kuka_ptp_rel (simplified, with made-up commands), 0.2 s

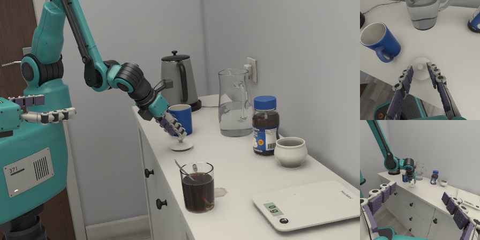R joints 30 29 151 82 109 94, 456 -145 1065, 18 97 -13, 97 -20 -12, 116. L joints -5 33 160 -36 85 83, 470 287 862, 15 58 -80, 97 -24 0, 39. Torso joints 131. Camera 1246 -822 1307, -54 79 -29, 84 54 -9

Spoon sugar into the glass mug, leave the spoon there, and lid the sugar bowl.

L: PTP_REL {A1 0.92, A2 2.22, A3 1.95, A4 0.07, A5 -0.55, A6 -0.75}
L: GRIP(34.4)
